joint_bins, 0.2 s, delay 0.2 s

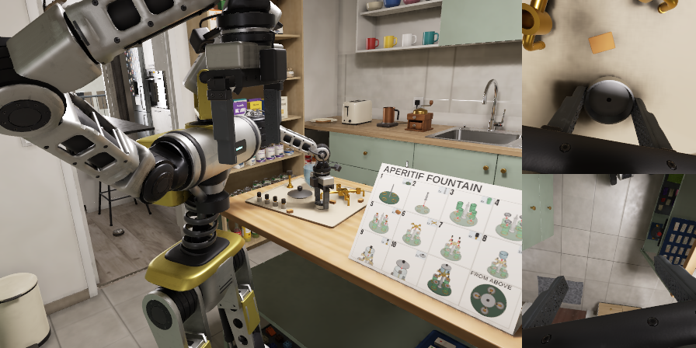R joints 159 54 -121 98 -48 113 -138, 330 -289 462, 0 0 -100, 0 100 0, 110. L joints 92 124 -118 101 -96 64 25, 130 592 23, 0 0 -100, 73 -68 0, 58. Torso joints 480. Base. Camera 553 -680 555, -46 84 -29, 88 47 -5

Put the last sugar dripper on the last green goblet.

128 128 128 128 128 128 128 255 122 132 153 138 133 147 129 126 128 128 128 128
